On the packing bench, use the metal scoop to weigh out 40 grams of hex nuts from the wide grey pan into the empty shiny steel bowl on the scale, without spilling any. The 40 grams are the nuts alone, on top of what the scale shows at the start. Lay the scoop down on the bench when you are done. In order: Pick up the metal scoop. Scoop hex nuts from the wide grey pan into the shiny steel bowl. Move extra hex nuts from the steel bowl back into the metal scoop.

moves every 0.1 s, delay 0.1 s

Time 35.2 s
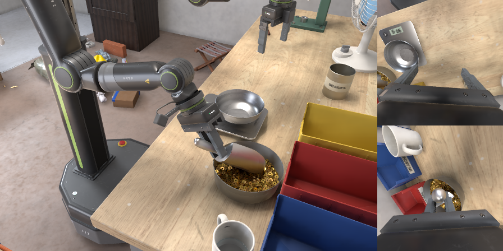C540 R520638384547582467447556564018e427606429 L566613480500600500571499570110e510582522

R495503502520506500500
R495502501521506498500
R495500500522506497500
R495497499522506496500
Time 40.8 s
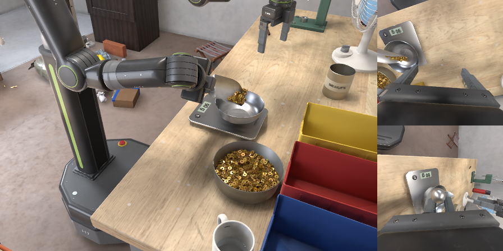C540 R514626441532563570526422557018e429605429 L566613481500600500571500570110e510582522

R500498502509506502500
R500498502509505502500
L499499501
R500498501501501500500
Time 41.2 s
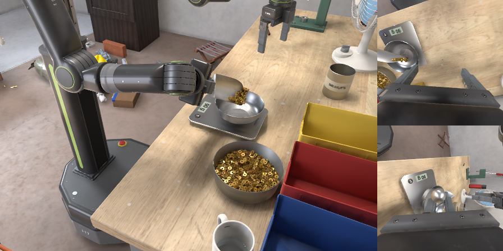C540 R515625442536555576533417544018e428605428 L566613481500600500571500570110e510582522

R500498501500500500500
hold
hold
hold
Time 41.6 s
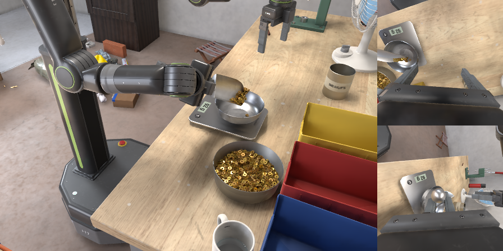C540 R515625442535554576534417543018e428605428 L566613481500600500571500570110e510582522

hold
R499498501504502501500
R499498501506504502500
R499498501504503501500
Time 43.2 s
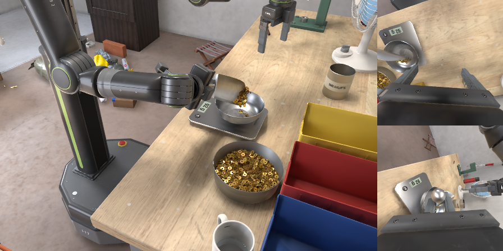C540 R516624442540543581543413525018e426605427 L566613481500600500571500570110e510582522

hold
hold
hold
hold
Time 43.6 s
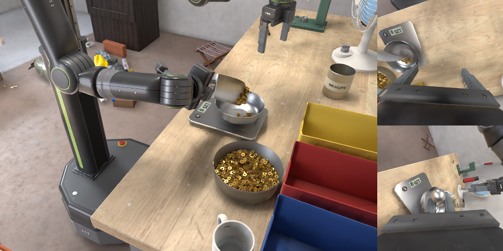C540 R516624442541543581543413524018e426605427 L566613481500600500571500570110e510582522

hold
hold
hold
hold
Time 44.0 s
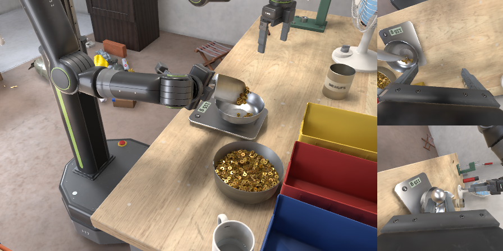C540 R516624442541543581543413524018e426605427 L566613481500600500571500570110e510582522

hold
hold
hold
R499499501502501500500
R500499501504502501500
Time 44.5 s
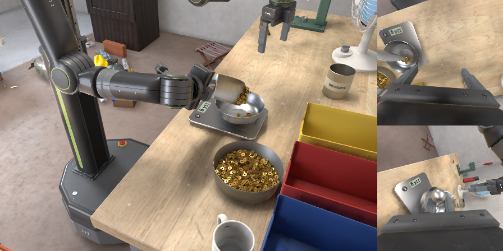C540 R516624442541543581543413524018e426605427 L566613481500600500571500570110e510582522

hold
hold
hold
R499498501502501500500
R499498501504502501500
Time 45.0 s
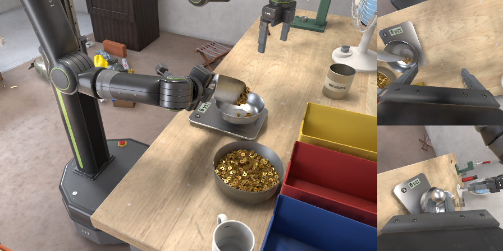C540 R516624442542541581545413521018e425606426 L566613481500600500571500570110e510582522

hold
hold
hold
R500498500503501500500
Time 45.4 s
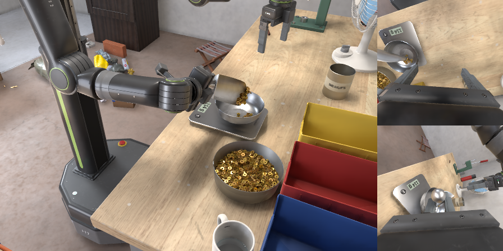C540 R516624442542538582546413517018e425606426 L566613481500600500571500570110e510582522

R500498500504502501500
hold
R499499501501501500500
hold
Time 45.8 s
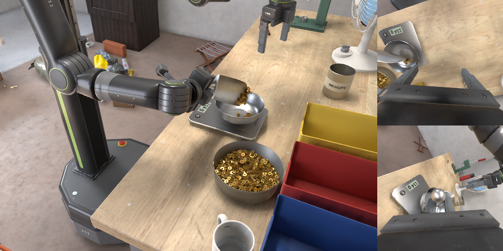C540 R516624442544536583547413513018e425606426 L566613481500600500571500570110e510582522

hold
hold
R500498501502501500500
R500498501504502501500
hold
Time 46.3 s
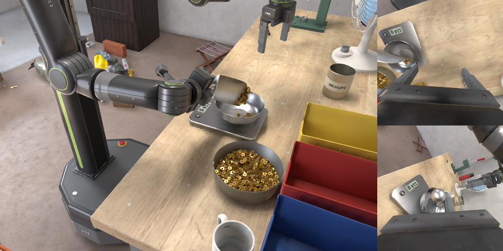C540 R516624442544534583548413511018e424606426 L566613481500600500571500570110e510582522

hold
hold
R499498500502501500500
R500498500504502501500
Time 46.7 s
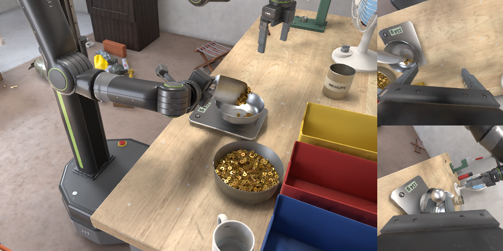C540 R516624442545533583549413508018e424606426 L566613481500600500571500570110e510582522

hold
hold
hold
hold
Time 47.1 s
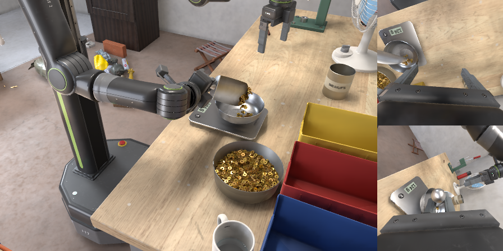C540 R516624441546531583550413504018e424606426 L566613481500600500571500570110e510582522

R499498501502501500500
R499498501504502501500
R499499500503502501500
hold
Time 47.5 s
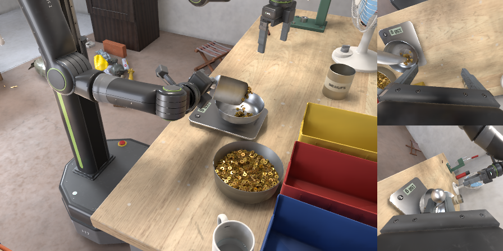C540 R516624442547528583551414500018e423606426 L566613481500600500571500570110e510582522

hold
hold
hold
hold
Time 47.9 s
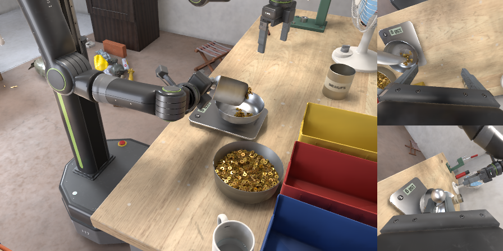C540 R517624441548528583551414500018e423606426 L566613481500600500571500570110e510582522

hold
hold
hold
hold
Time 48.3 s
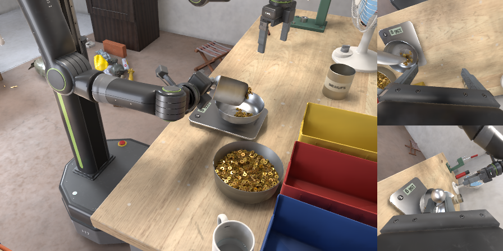C540 R517624441548528583551414500018e423606426 L566613481500600500571500570110e510582522

hold
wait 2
R497500501495497497500
R495501501489493494500 L498499500500502500493
R493501500484491491500 L494500495500509500500
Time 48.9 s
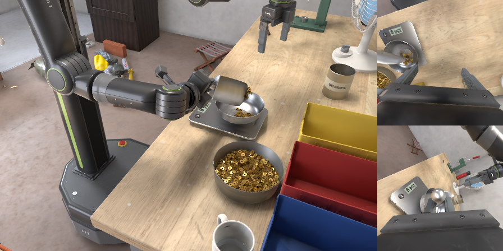C540 R516624441546532583548413506018e423606426 L566613481500600500572500570110e510582522

R492501499482490490500 L490502489500516500482
R491502498482489489500 L486503485500523500500
R491503497481489488500 L483504482500528500472
R490503495482490487500 L482504480500529500500
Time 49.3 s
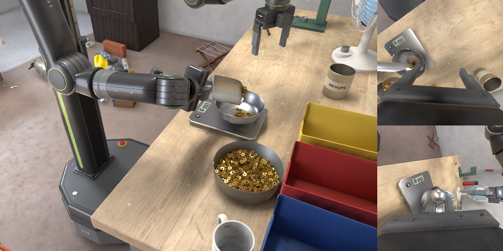C540 R513625440539547579531412537018e424606426 L561615475500600500588500547094e507583519

R490503493483491485500 L482504480500529500484
R489504491483492484500 L482504481500530500500
R487504490484492483500 L482504481500530500489
R485503489485492483500 L482504481499529500500
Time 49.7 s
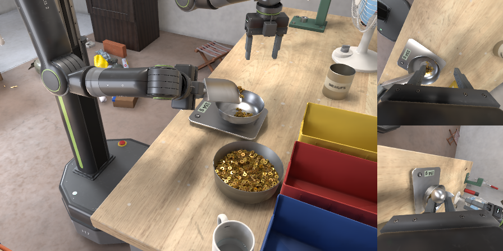C540 R508627437542558570504422562018e420607427 L554617466500600501600500502064e501583512

R483502488486493484500 L482504481499529500490
R481501488489495485500 L482504481500530500500
R479500489491496486500 L483504481500530500489
R477498489492497487500 L483504480500530500500
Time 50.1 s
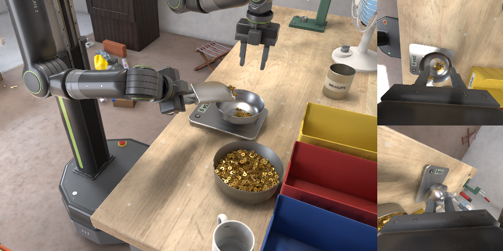C540 R501629431550560563480437575018e409608425 L546619456500600500591500458043e495583506

R476497489493497488500 L483503482500528500494
R479498490494498490500 L486503485500524500500
R484499493496499493500 L490502489499518500500
R491499498498499496500 L495501496499509500500
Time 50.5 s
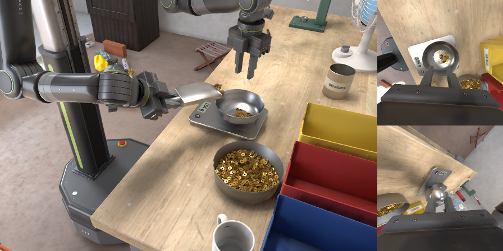C540 R491628425557557559468450580018e394608422 L540621448500600501567501426033e491581501

L498499500
L499499502500500500500
hold
L499499501
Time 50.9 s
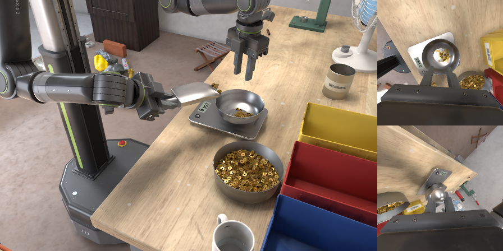C540 R490628425558556559466452581018e391607421 L539621447500600500563500423033e490581500

hold
R499500501 L499500501
R499506501e502507499 L500506502e503505500
R500514501e502515499 L500514502e503514500
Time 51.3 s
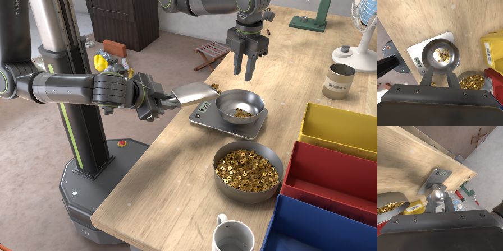C540 R490628425558556559466452581018e391607421 L539622447500600500563500423033e490581500

R500519501e502520499 L499519502e502519500
R500518501e502520499 L499519501e502519500
R499514501e502517499 L499515501e503515500
hold
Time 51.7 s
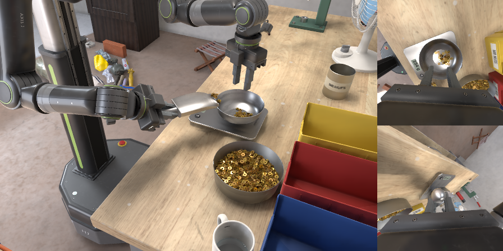C540 R490637425558556559466451581018e391615421 L539630447500600500564501423033e490589500

R499500502
L499499502
hold
R500499501
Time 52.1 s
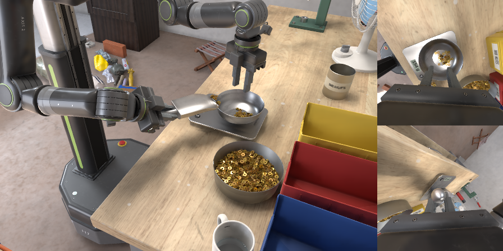C540 R490638425558556559466452581018e391617421 L539631447500600500564500423033e490591500

L500500501500499500503
R496501498 L500502502500492500500
R491503496499500500500 L500506504500483500505
R492502497 L499510504500474500500
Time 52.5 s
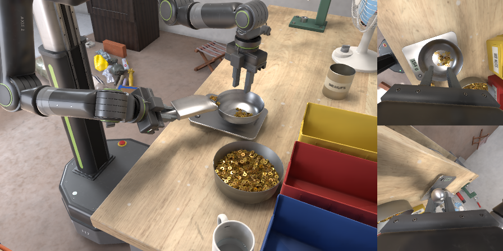C540 R489639424558557558466452581018e390617421 L539632447500600500570501429035e490591500

L499512504500469500500
L500513505499467500500
L500513505499466499505
L500513505500465499500
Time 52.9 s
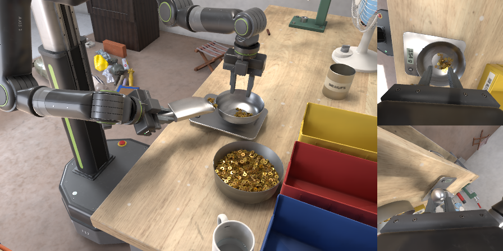C540 R487639423558557558466452581018e388616420 L540638449500600500595500469043e490593501

L499514505500465500503
L500517505500468500500
L500518504500473500500
L500520503500483500500
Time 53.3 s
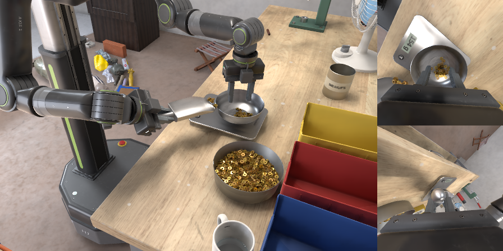C540 R487639423558557558466452581018e388616420 L540645450500600500598500519046e489595503

L500522502500493500500
L499519502
L499513501
L499508501
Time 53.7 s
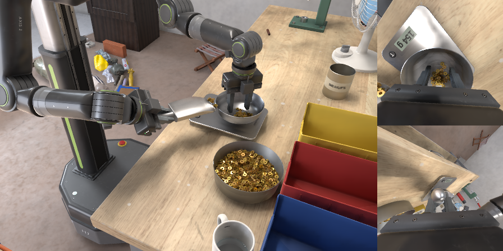C540 R487639423558557558466452581018e388616420 L540654450500600501596500530046e489595504

L499506501499500500490
hold
hold
hold
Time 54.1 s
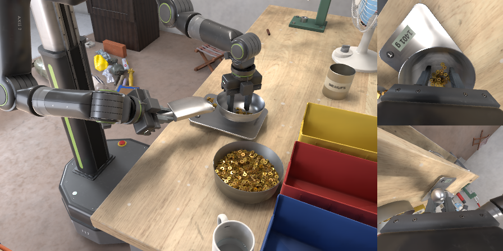C540 R487639424558557558466452581018e388616420 L540655450501600500595499530038e490595504

L497504502500501501490
hold
L498502501499500501490
hold
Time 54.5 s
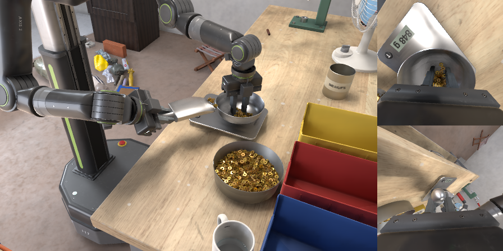C540 R487639423558557558466452581018e389616420 L540656450501600500596499530019e489595504

L499502502500500500492
hold
hold
hold
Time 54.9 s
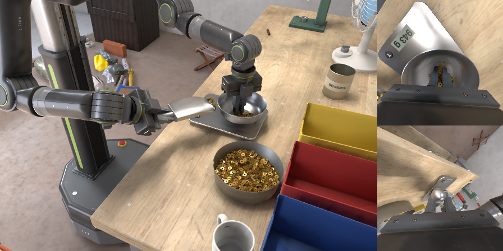C540 R487639423558557558466452581018e388616420 L540656450501600500595499530008e490595504

hold
hold
hold
L499500502
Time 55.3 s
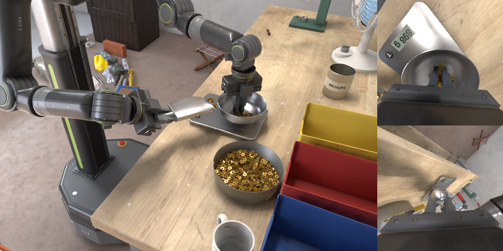C540 R487639423558557558466452581018e389616420 L540656450500600500595500530008e490595504

L499497502
L499492502
L498486502
L498479502
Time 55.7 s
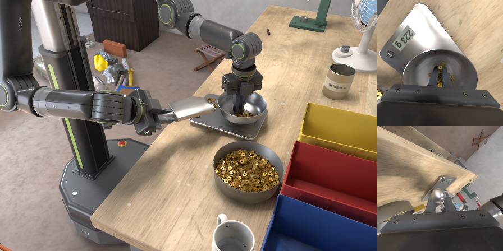C540 R488639423558557558466452581018e389616420 L540654450500600500595500530008e489595504

L499474501
L500472501
L500472502
L500472502
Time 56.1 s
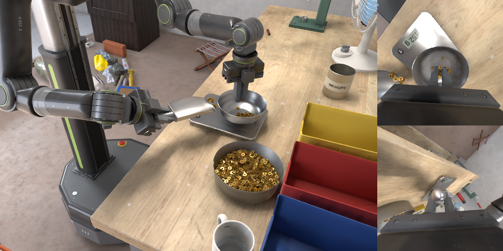C540 R487639423558557558466452581018e388616420 L540643450501600500595499530008e488595503

L499472501
L499477501
L499483501
L499490502
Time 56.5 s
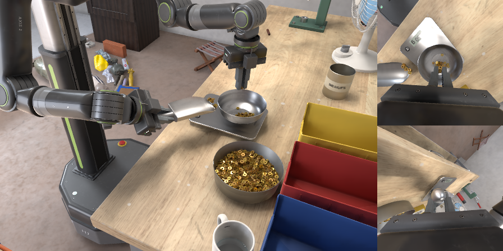C540 R487639423558557558466452581018e388616420 L540632450501600500595499530008e489593502

hold
hold
L500500501
hold
hold
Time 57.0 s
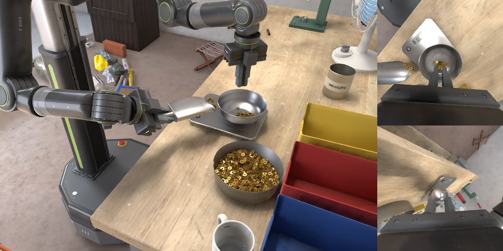C540 R487639423558557558466452581018e388616420 L540631450500600500595500530008e489593501

hold
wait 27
R506497509
R513495516
R522495520
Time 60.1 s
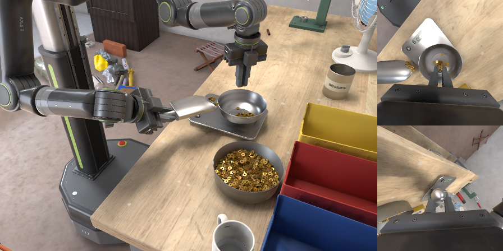C540 R489639426558557558466452581018e390617421 L540630450501600500595499530008e489593501

R529496521
R532497519
R534497518
R533498516
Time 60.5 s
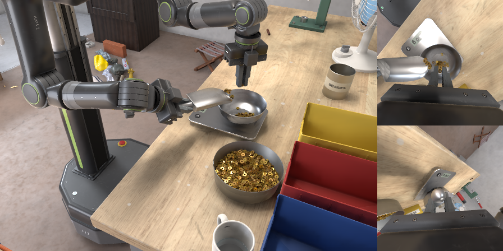C540 R502637434558557558466452581018e402620430 L540631451500600500595500530008e489593501

R531497515
R526494513500501498500
R521491511501501497500
R515491508501500496500
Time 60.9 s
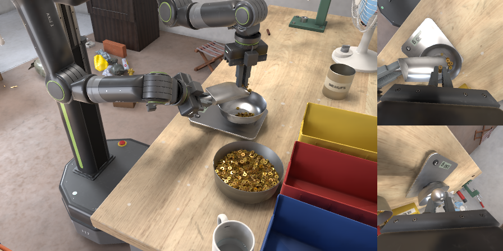C540 R515636440559556558466452581018e416620436 L540631450500600500595500530008e489593501

R510492506 L499499501500500500513
R505495503501500498500
hold
R499499501
